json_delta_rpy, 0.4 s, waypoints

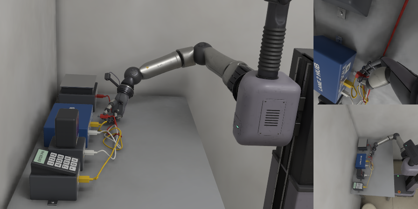R 549 -218 41, 51 85 -12, -3 -12 -99, 5, tips 13 28 104, 20 47 105, 5 46 105, -8 36 47. Base. Camera 495 1254 649, -8 -93 -35, -100 6 6

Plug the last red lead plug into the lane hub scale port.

{"arm": {"position": {"x": 12.9, "y": -1.1, "z": -3.0}, "rotation": {"roll": 2.4, "pitch": -2.6, "yaw": -0.6}, "grip": 0.00, "thumb": {"thumb_x": 1.2, "thumb_y": 12.3, "thumb_z": -4.1}, "index": {"index_x": -1.1, "index_y": -5.3, "index_z": -2.0}, "middle": {"middle_x": -0.3, "middle_y": -7.1, "middle_z": -3.4}, "ring": {"ring_x": 0.0, "ring_y": -0.9, "ring_z": 0.9}}, "base": {"forward": 0.3, "left": 0.0, "turn_left": 0.0}}
